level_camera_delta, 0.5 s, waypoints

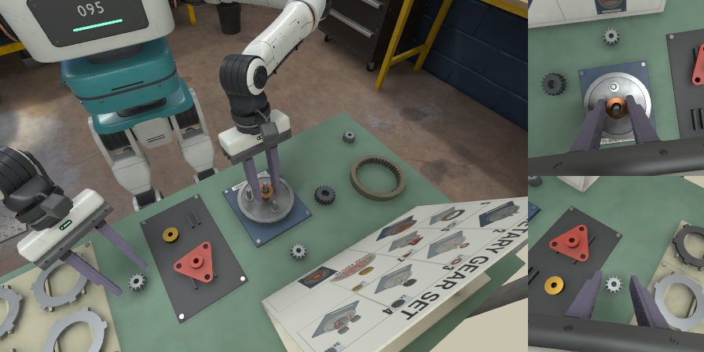R -268 537 167, 43 85 -30, -56 0 -83, 48. L -6 523 348, 13 97 -21, -85 0 -53, 37. Camera 591, -2 81 59, 100 2 0

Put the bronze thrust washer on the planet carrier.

R500500500 L500520500500500500463
